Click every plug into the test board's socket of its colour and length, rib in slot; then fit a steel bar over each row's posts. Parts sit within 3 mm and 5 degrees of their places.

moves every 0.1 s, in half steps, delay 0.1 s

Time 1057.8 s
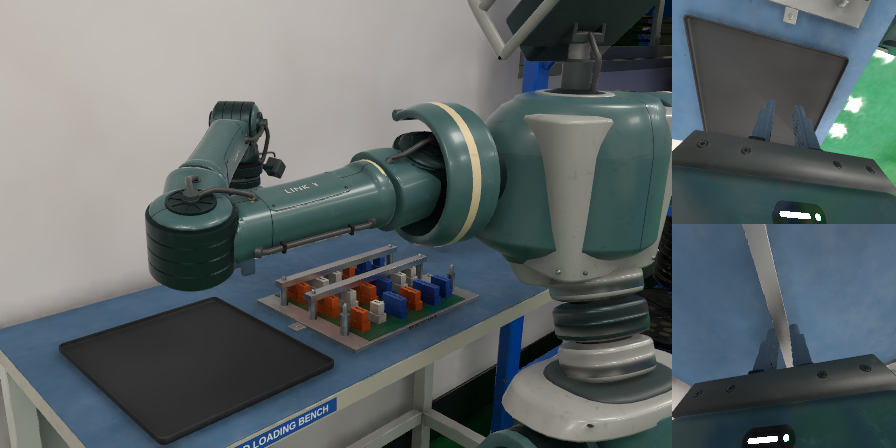C517 R575609597500600500534500406018e644540575 L462588475500600500567500426026e460551402

R456470423500490500500
R445488401500488500500e458482506
R440496391500486500500
R439498388500484500500
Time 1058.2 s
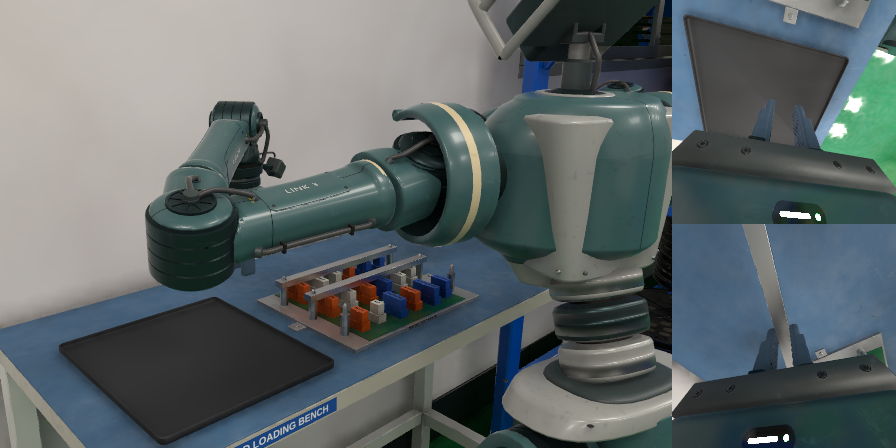C517 R566601582500600500541500409018e639535576 L462588475500600500567500426026e460551402

R439498388499484502500
R439498388499484502500
R439498388498486499500
R439498388498486499500e398490486
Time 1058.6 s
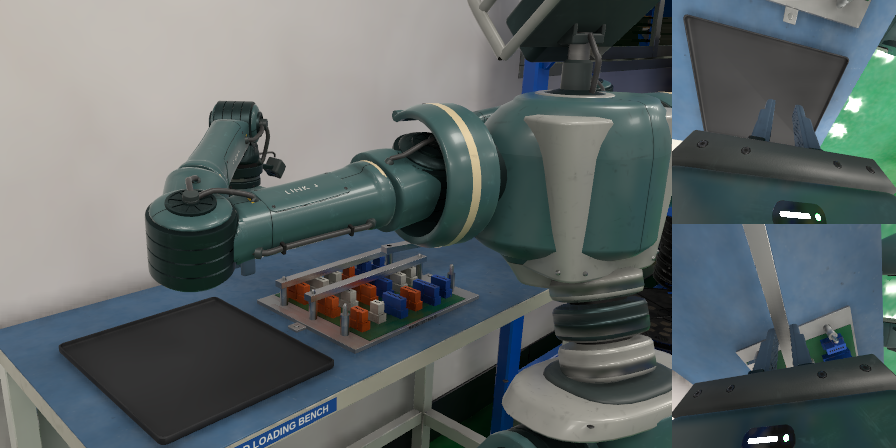C517 R552601557500600501551501414018e622534577 L462588475500600500567500426026e460551402

R439496388500484500500
R439496388500484500500
R440498393499486502500
R444498400499486502500
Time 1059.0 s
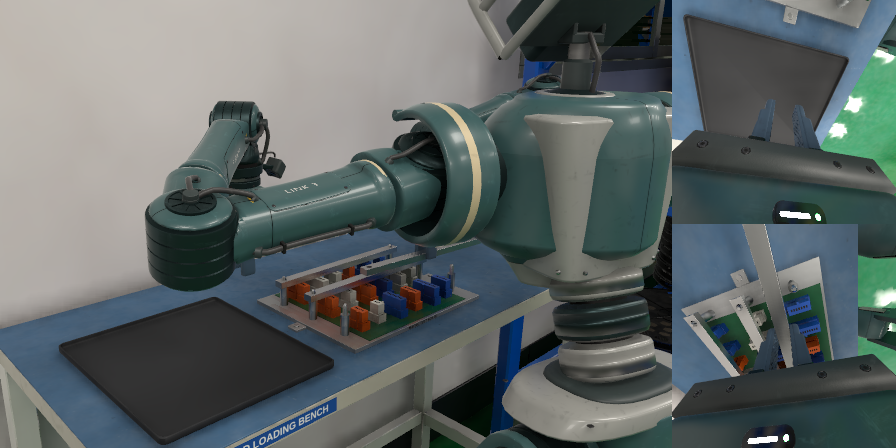C517 R538601532501600500561500420018e599533572 L462588475500600500567500426026e460551402

R457500421499488502500
R470502447499492502500
R484504475
R496504491
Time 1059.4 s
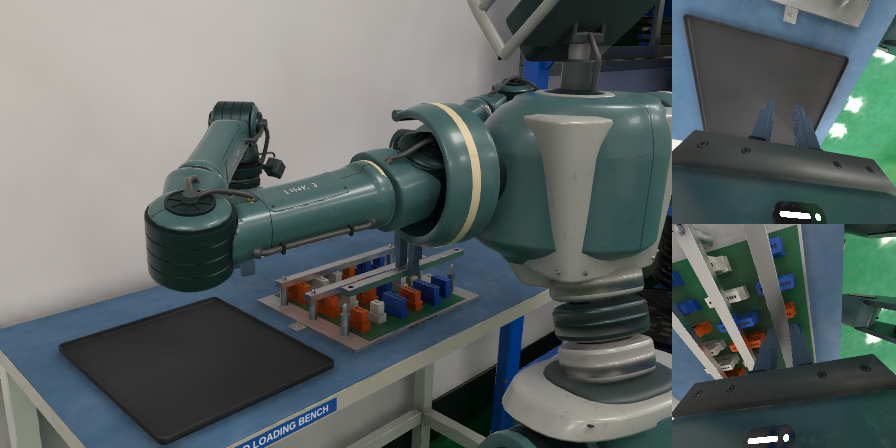C517 R528602515500600500567500426018e582534564 L462588475500600500567500426026e460551402

hold
R500498500
hold
hold
R496500503502502497500
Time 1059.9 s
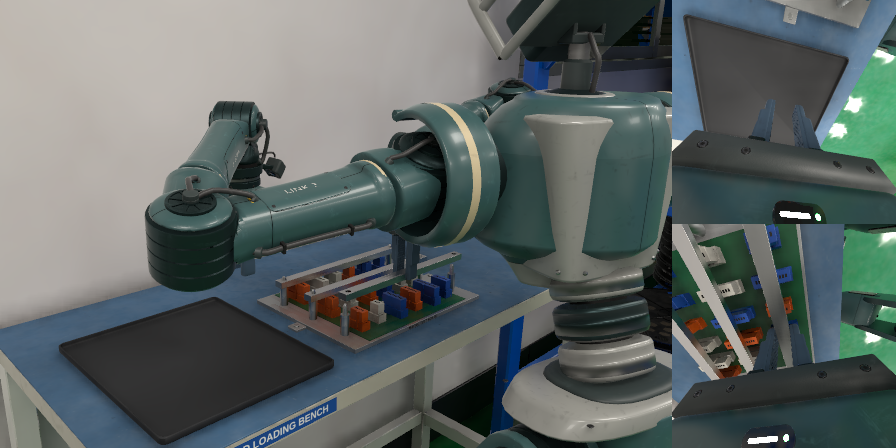C517 R527603514500600500567500426018e581535563 L462588475500600500567500426026e460551402

R495504502504504497500
R496504500
R499504502500500500500
R502506501
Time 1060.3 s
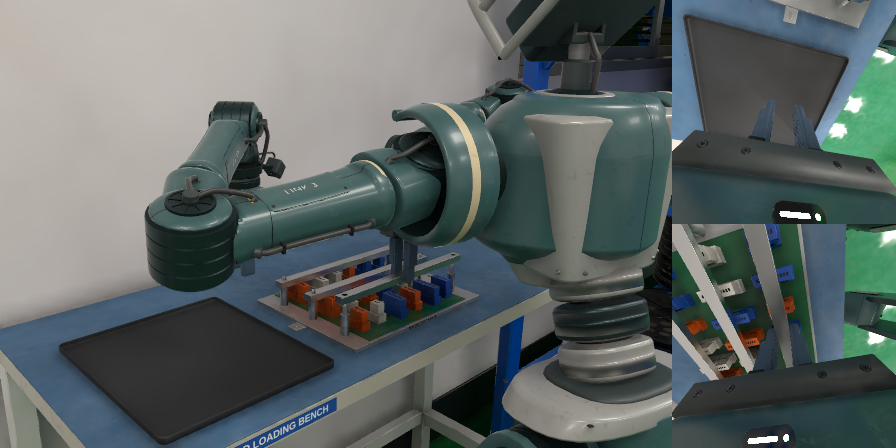C517 R526604514501600501566500425018e580535562 L462588475500600500567500426026e460551402

R500508500
R500510500
R500512500
R500512500
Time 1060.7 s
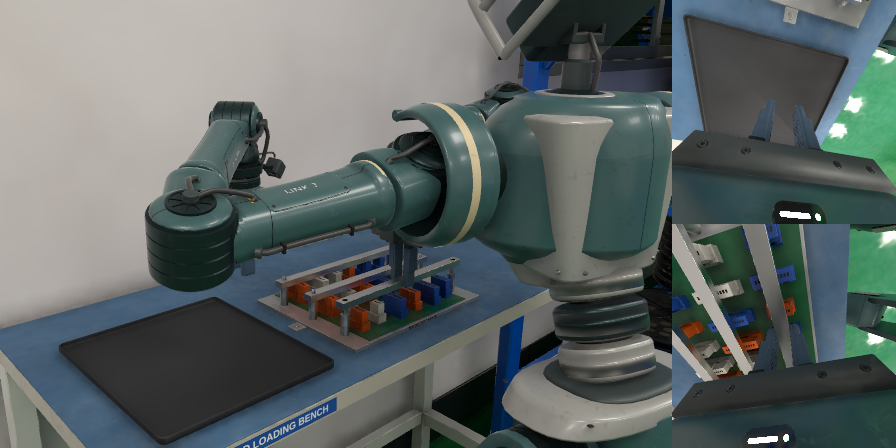C517 R526607514501600501566500425018e580536562 L462588475500600500567500426026e460551402

R500510500
R500508500
R500506500
R500502500
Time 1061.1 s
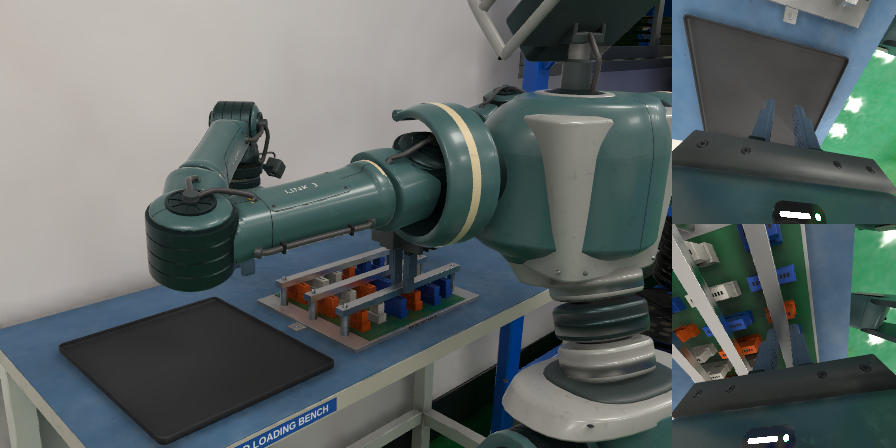C517 R526610514501600501566500425018e579538562 L462588475500600500567500426026e460551402

hold
hold
R500502500501500498510
R500502500501500498508
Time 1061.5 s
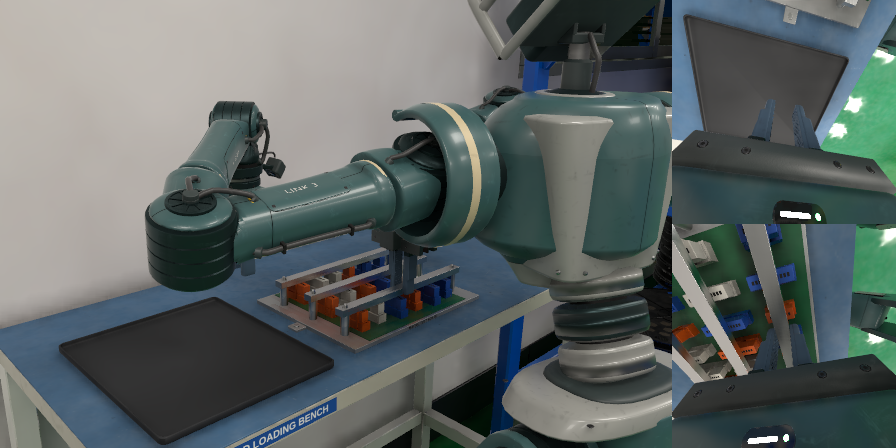C517 R526610514500600500566500425018e579538563 L462588475500600500567500426026e460551402

hold
hold
R500490500
R500472500499500502500
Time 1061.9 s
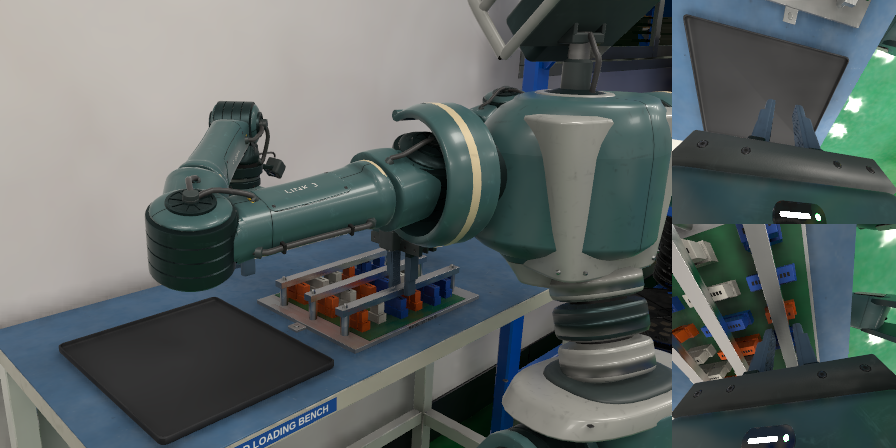C517 R526610514501600501566500425026e579538562 L462588475500600500567500426026e460551402

R503450504
R508428514
R520422534500500500529
R538428560
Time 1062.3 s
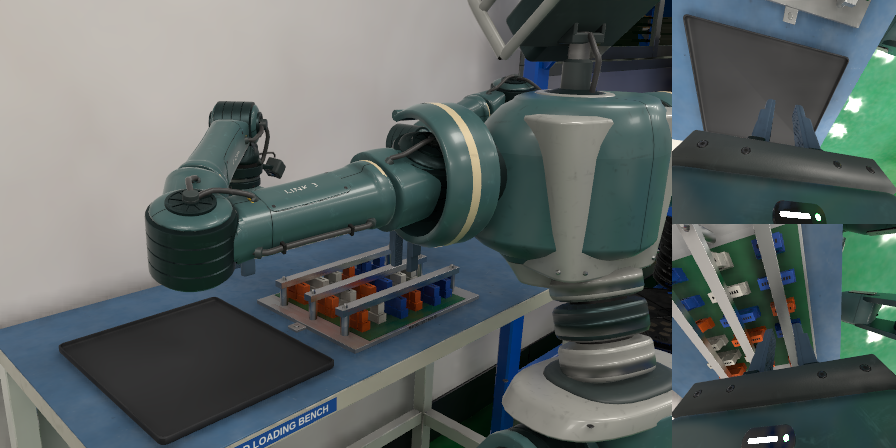C517 R528597516500600500566501425026e582533564 L462588475500600500567500426026e460551402

R552448584
R562474599
R567492606
R569498607e611506527
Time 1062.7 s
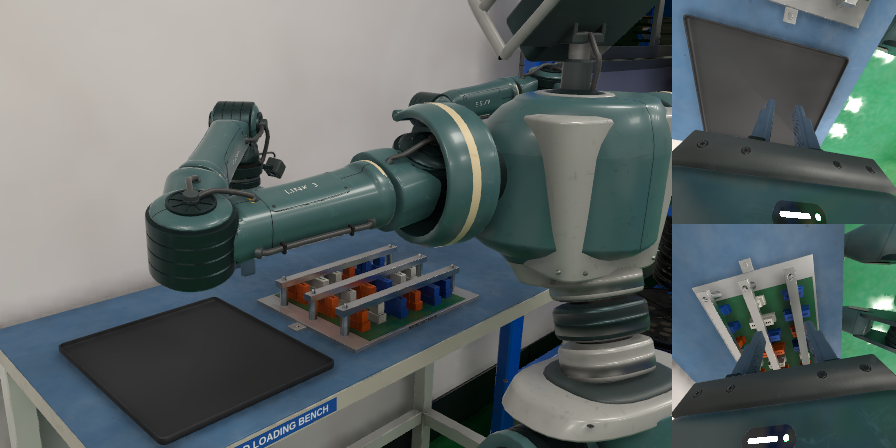C517 R540588535499600501566501425055e601528572 L462588475500600500567500426026e460551402

R566500603e603504516
R560500598
R549500580
R533500553
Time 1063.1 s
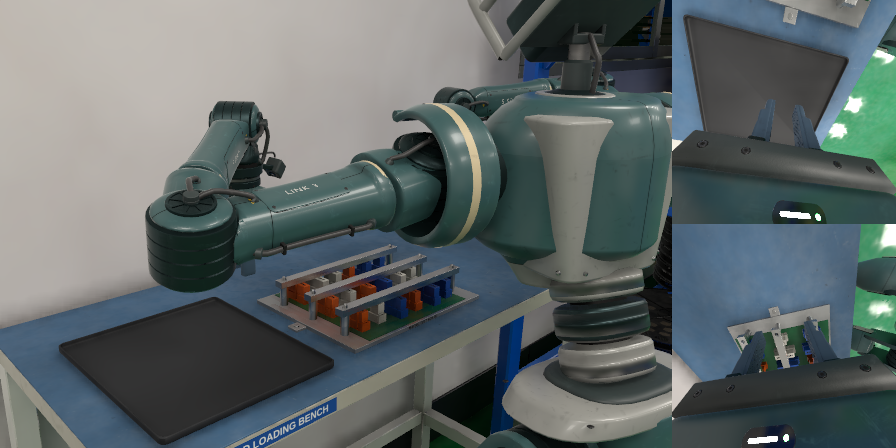C517 R554588557500600500566501425055e624530576 L462588475500600500567500426026e460551402

R517500528
hold
R501500503
hold
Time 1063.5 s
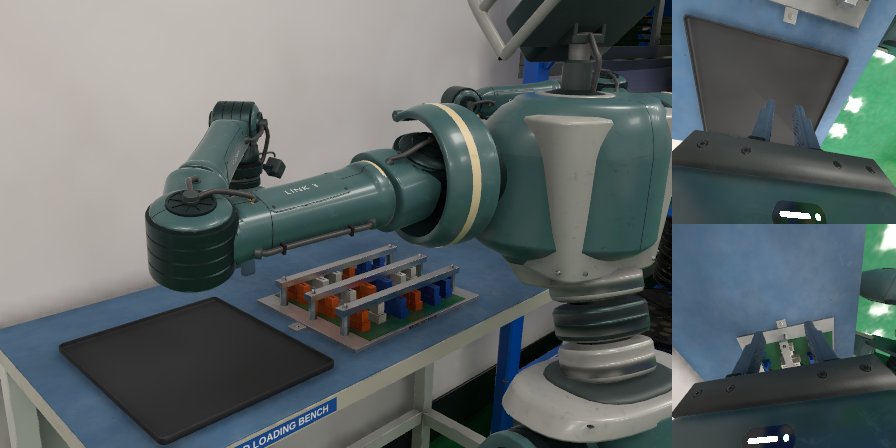C517 R558588563500600501566500425055e630531576 L462588475500600500567500426026e460551402

hold
hold
hold
hold
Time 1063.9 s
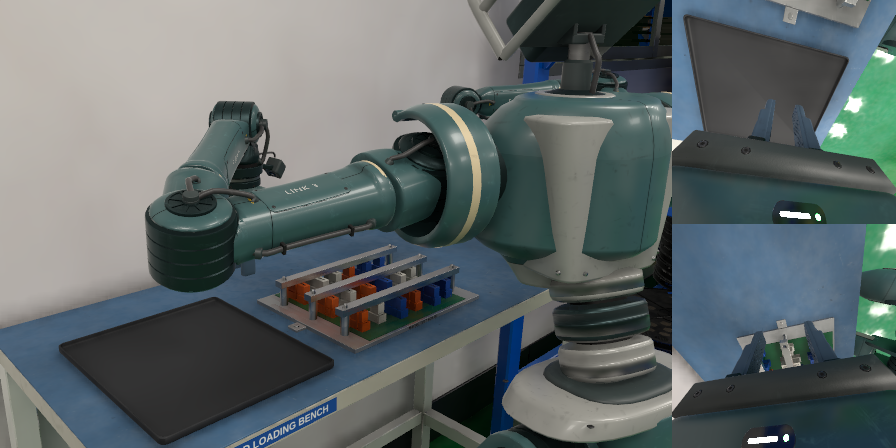C517 R558588563500600501566500425055e630531576 L462588475500600500567500426026e460551402

hold
hold
hold
hold
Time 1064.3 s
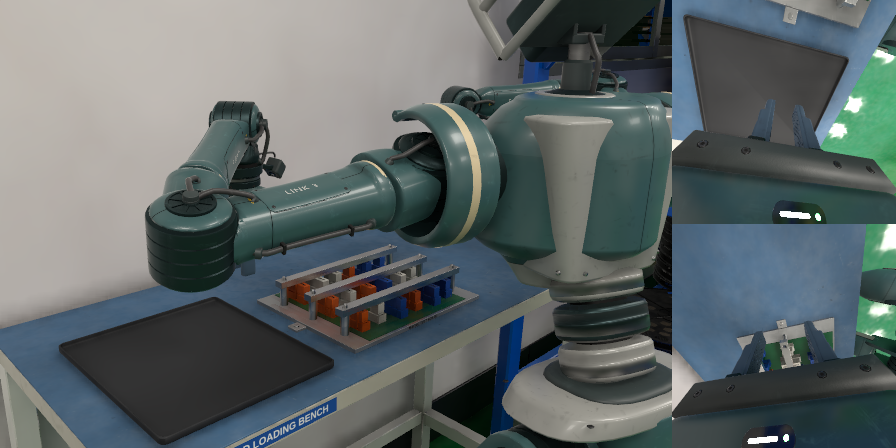C517 R558588563500600501566501425055e630531576 L462588475500600500567500426026e460551402

done
